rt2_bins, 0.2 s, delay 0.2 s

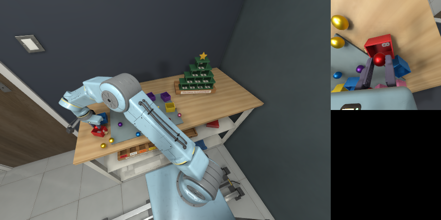R 497 435 74, 0 0 -100, 51 86 0, 27. Base. Camera 14 159 626, 63 -21 -75, -32 -95 0

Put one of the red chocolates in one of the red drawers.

0 128 128 125 128 128 128 170 128 128 128
